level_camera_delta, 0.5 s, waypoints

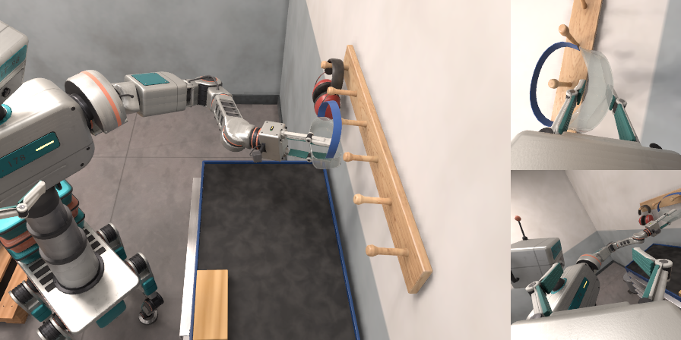R -435 571 513, 35 8 93, 89 30 -36, 144. L 220 784 785, 93 -14 -35, 15 99 1, 47. Camera 1133, 3 74 67, 100 -4 0

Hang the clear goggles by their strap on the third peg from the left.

R500500500 L552526502500501500491
